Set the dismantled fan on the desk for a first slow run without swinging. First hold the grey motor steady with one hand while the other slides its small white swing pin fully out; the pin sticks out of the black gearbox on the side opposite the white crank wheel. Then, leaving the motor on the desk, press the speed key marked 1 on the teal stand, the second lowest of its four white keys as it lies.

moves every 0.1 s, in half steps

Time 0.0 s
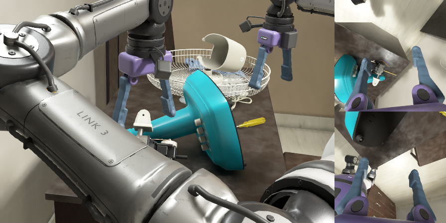C522 R562583509500600500579500561100e637540485 L490583446500600500421500439100e454539375

R500500500500500500460 L500500500500500500460
R496498501500502500460 L499504502501496498460
R488496498502504501460 L499510504500492494460
R473492497502506501500 L497522508500482483460
R457486496504510501469 L498534512498472474460
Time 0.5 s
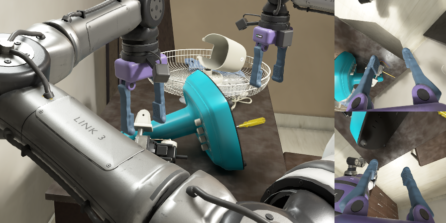C522 R558582509500600501582500558055e635540485 L489586447509600500428507431052e453541374

R439484494504514501500 L498546518499462466463
R422482494506518502500 L498554525500452458500
R410484492508522501500 L497560528499448453500
R402488490508524501500 L498560529499448453500e475562474
R400496491509524503500 L500558530499448453500
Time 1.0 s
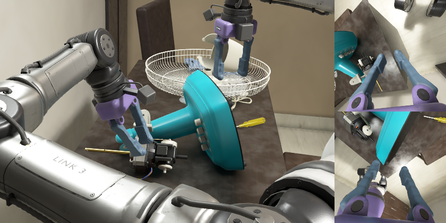C522 R534578506500600507591497541050e614535484 L489602454546588512474527407022e447558370

R401504491509524503500e407488481 L500556532499446453500
R401514491508524503500e407494476 L501558534499446453500
R401524492508524503500 L500556536501448454500
R406536491509524505500 L502554539501448454500
R412546493509524505500 L503554539499446453500
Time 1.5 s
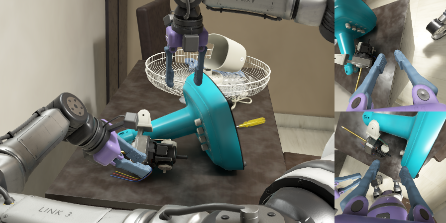C522 R507584503500599515598498518050e588536477 L489617464567562542535524409022e443577362

R419556495509524503500 L508550543499446453500
R426566494509524503500 L510548546499448453500
R438568496509522503500 L512544546500450456500
R453568496508520503500 L513540547500450458500
R465560498506516502500 L517530542500456464500
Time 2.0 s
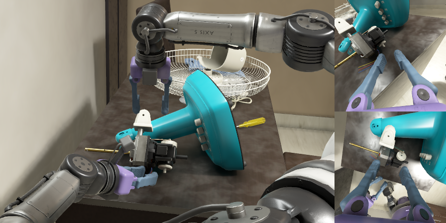C522 R490602502502598522600499497050e567547468 L492630477559535573578497438022e447596358

R475548500504512501500 L517520536500466470500
R484534499504508501500 L512512525501476479500
R490522499504506501500 L509508518500484487500
R496512501 L506502508501490492500
hold
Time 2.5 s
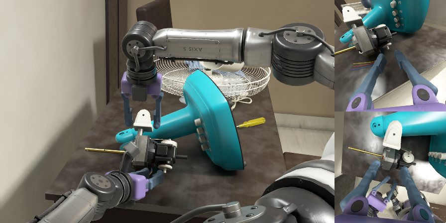C522 R487609502503597524600500490050e562553464 L494633482550526583587485452022e451603359

L500500500
R500500500
hold
R499510502
R501526504497500501500
R502540507
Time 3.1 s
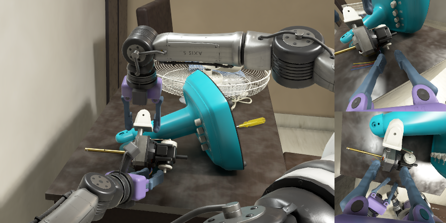C522 R487613502502597523600500490050e562554465 L494632482550526583587485452022e451603359

R503546510
R501540509
R500528506498500499460
R499514504497498501460
R500508500499498502460
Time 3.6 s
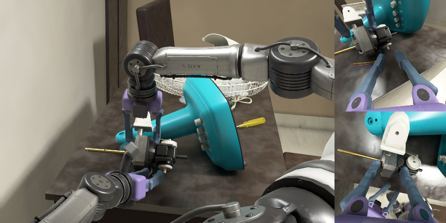C522 R487621504501598522600501491044e561559465 L494632482550526583587485452022e451603359

hold
R500500500501502498466
hold
R502500501500500500500
hold
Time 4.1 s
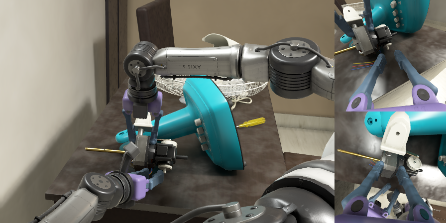C522 R487621504501598522600501491033e561560465 L494632482550526583587485452022e451603359

hold
hold
R502498501501502498500 L501500503
R502494501501504496500 L504502506
R504488499501514498500 L506502508
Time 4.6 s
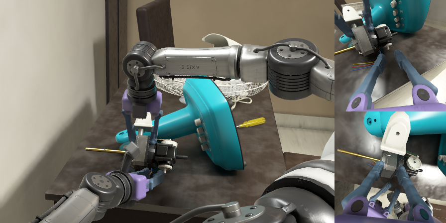C522 R487621504503598522599500488033e560560464 L495633483550526583587485452022e451603360

R507480498501524498500 L507504511
R508474496503528499500 L509502511
R504472493502526501500 L509502510e504496514
R504470495502518501500 L506502506
R503476497502512501500 L505500504
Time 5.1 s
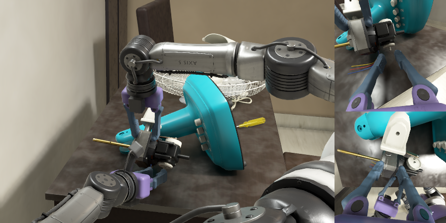C522 R488617503508597521594499467033e559559462 L497634486550526582587485452022e453604363

hold
hold
hold
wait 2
R501488496
L501498498
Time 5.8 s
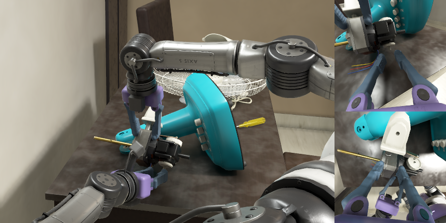C522 R489616503508597521594500465033e559558462 L497634486550526583587485452022e453603363

hold
hold
hold
L508504509501502503500
L515508518
L517508523500500500500
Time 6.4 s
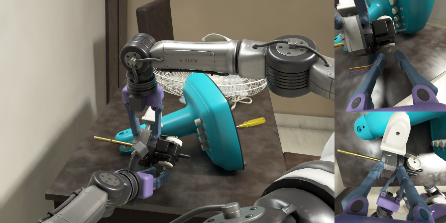C522 R489616503508597521594500465033e559558462 L499635488551526582586486451022e454604365

L517506523
L512504519
L507500511
L505498504
hold
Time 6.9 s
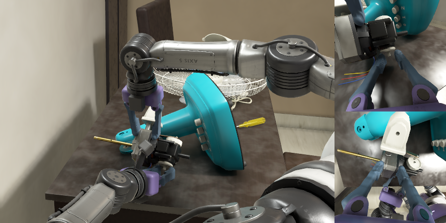C522 R489616503508597521594500465033e559558462 L501636492550526582586486452022e458605369

hold
L498498499500500500478
hold
hold
hold
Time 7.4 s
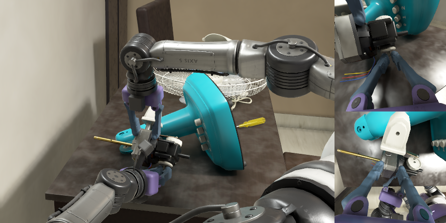C522 R489616503508597521594500465033e559558462 L501636492550526582586485452006e458605370

hold
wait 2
L499502496
L500504494
L499506491
L499506491
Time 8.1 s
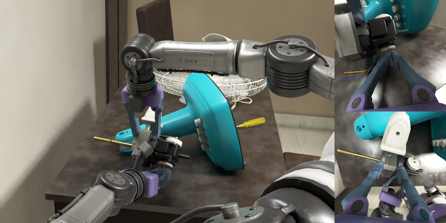C522 R489616503508597521594500465033e559558462 L501637491550526582586485452005e458606369

L498504493
L499502496500500500516
hold
L501502496
hold
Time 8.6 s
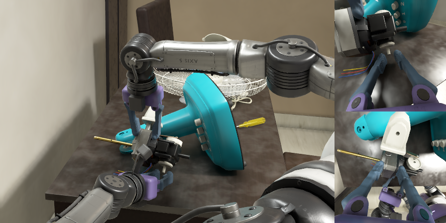C522 R489616503508597521594500465033e559558462 L500638490550527582586485452022e458607368

hold
hold
L491492484
R501492498 L478486467
R498494499501496498500 L458476443
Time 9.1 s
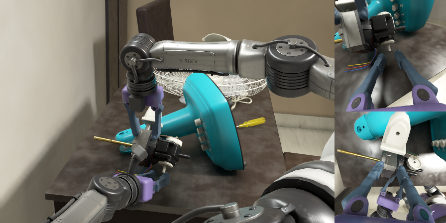C522 R489616503508597521594500466033e559558462 L497636485550527582586485452022e455606364

R496500501501492498500 L445466426502500501540
R494504500502488501500 L434460422502500501540
R496506499501488503500 L432460426500502500540
R500504500500492500500 L447468446500502500540e473474442
R500502500500494500500 L467478466500500500537e485480465
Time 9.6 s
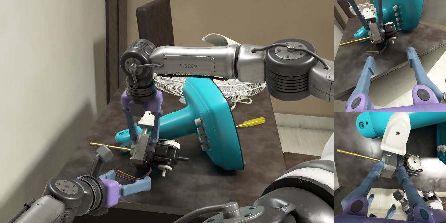C522 R488620504506598521597500475033e559560463 L481627467550527582587486452091e444599344

R499500497 L484488484
R500502500500500500521
R500500500
R501502498
hold
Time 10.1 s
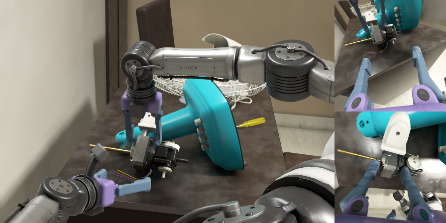C522 R487621503505598521597500475054e559560463 L480626466550527582587486452100e443598342

hold
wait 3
L500498500
R501502498
R500492494
R503478491503502499500
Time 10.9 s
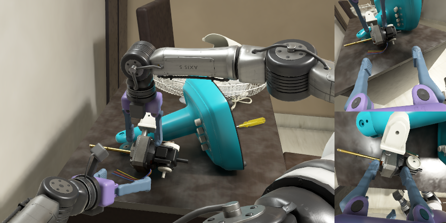C522 R488620503506598521597500475054e559560463 L480626466550527582587486452100e443598342

R524460491518516498500
R547454497531530496460
R569470513540538495460e541436523
R583494529545542492460e533456515
R582518539547544493460
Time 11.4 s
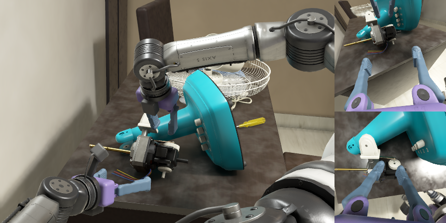C522 R502612505519586547587508451017e569546469 L480626466550526582587486452100e443598342

R568534542544542494483 L500500500
R545534536534534495500
R523526525523522495500e485540499
R509514511511510498500e490532503
R502506505
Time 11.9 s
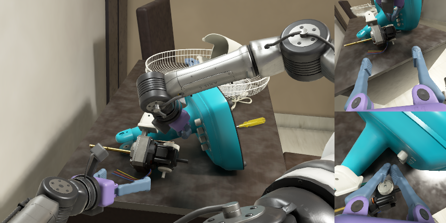C522 R513619514536570561572521434000e567552470 L480626466550527582587486452100e443598342

R500500500500500500500
hold
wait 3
R497502501
hold
R500502500
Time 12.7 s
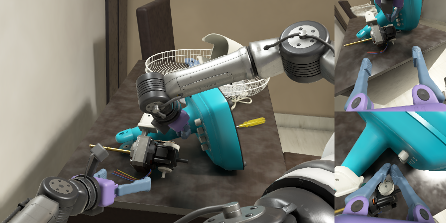C522 R513620514536570561572521434000e567553469 L480626466550527582587486452100e443598342

hold
hold
R508512503
R516524503
R520532503500502500500
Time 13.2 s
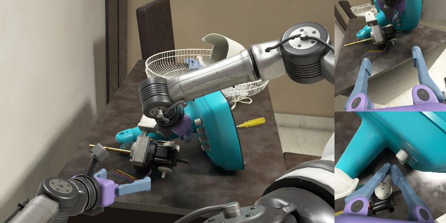C522 R515623514536570561572521433000e568554470 L480626466550527582587486452100e443598342

R522532503
R520522505
R516510503
R512502502
R512498502
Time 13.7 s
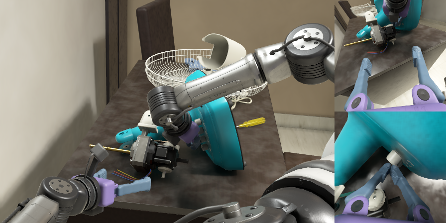C522 R520627515537570561571521433000e571555473 L480626466550527582587486452100e443598342

R511496504
R509496503
hold
hold
hold
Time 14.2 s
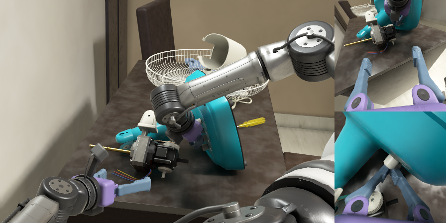C522 R521627515537570561571521433000e573553474 L480626466550527582587486452100e443598342

R492502497
R482504496
R479498493
R482488490
R479470482
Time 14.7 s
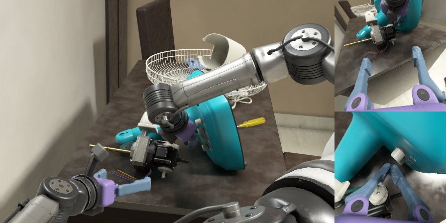C522 R517625514537570561571521433000e570554472 L480626466550527582587486452100e443598342

R471454473
R465440467
R464434462501500498540
R465434460501500498540
R469438462500500500540
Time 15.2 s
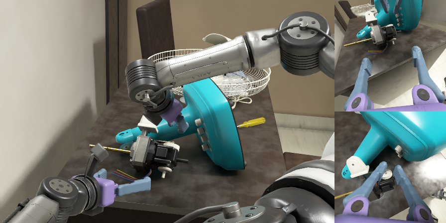C522 R507608504537570561571521433031e564548466 L480626466550526582587486452100e443598342

R476452473502500501540
R486472485500500500540
R494488492500500500540
R499496497500500500520
hold
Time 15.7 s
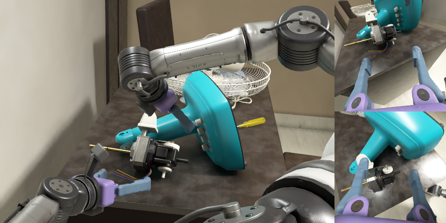C522 R505602500537570561571521433099e562545462 L480626466550527582587486452100e443598342

hold
hold
hold
hold
hold
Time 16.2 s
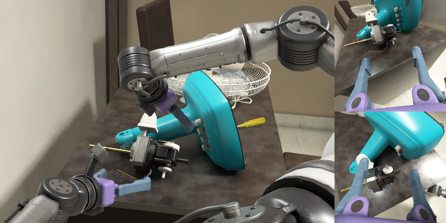C522 R505603500537570561571521433099e562545462 L480626466550527582587486452100e443598342

hold
hold
hold
hold
hold
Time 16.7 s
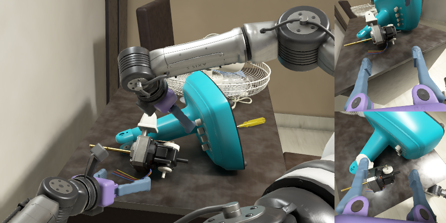C522 R505603500537570561571521433099e562545462 L480626466550527582587486452100e443598342

done
